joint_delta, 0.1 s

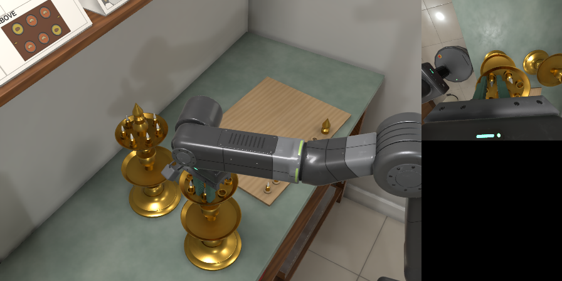R joints -4 31 62 0 87 -66, 600 -30 1097, 0 0 -100, 94 -35 0, 22. Torso joints 411. Base. Camera 346 550 1912, 26 -65 -72, -94 -34 -4

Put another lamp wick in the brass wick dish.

R500497486500517500500 B500500500
